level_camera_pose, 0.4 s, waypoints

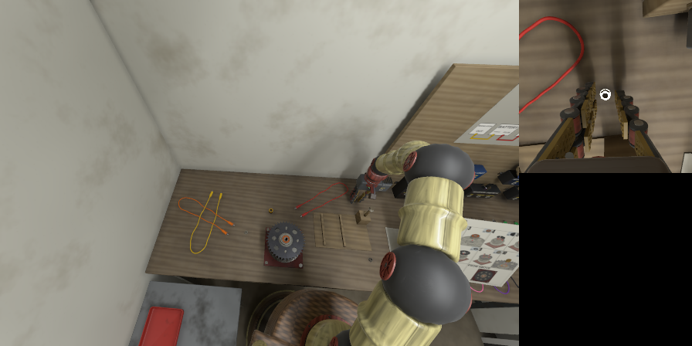R 487 944 491, 0 100 -1, 99 0 -15, 26. Base. Camera 976, 0 82 57, 100 0 0
R622736373500600499599500485026 B500500500

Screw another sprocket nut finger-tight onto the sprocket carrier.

R622738373500600499599500485026
